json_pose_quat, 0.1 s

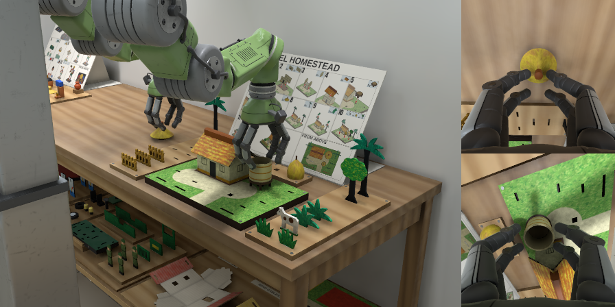R 448 -69 77, 0 -1 -100, -97 25 0, 52, tips 19 -34 147, 18 34 147, -18 34 147, -18 -34 146. L 518 398 38, 0 0 -100, 100 0 0, 23, tips 19 20 147, 18 -19 147, -18 -20 147, -18 20 146. Base. Camera -409 -874 535, 64 68 -35, 73 -69 0
{"right": {"position": [0.448, -0.069, 0.077], "rotation": [0.003, 0.611, -0.791, 0.003], "gripper": 0.052, "thumb": [0.019, -0.034, 0.147], "index": [0.018, 0.034, 0.147], "middle": [-0.018, 0.034, 0.147], "ring": [-0.018, -0.034, 0.146]}, "left": {"position": [0.518, 0.398, 0.038], "rotation": [0.000, 0.708, 0.706, -0.001], "gripper": 0.023, "thumb": [0.019, 0.020, 0.147], "index": [0.018, -0.019, 0.147], "middle": [-0.018, -0.020, 0.147], "ring": [-0.018, 0.020, 0.146]}, "base": [0.000, 0.000, 0.000]}

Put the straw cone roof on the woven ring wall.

{"right": {"position": [0.447, -0.074, 0.088], "rotation": [0.004, 0.611, -0.791, 0.003], "gripper": 0.053, "thumb": [0.019, -0.035, 0.147], "index": [0.018, 0.035, 0.147], "middle": [-0.018, 0.035, 0.147]}, "left": {"middle": [-0.018, -0.020, 0.146]}}
